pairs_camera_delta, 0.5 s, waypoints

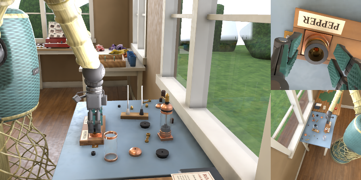R -165 147 1016, -1 95 30, -3 -30 95, 59. Base. Camera 1310, 1 -95 -30

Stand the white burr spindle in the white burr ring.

position x=+1 y=-20 z=-3 rotation rx=+0.0 ry=+0.0 rz=-0.1 | base forward=+0 left=+0 turn_left=+0.0
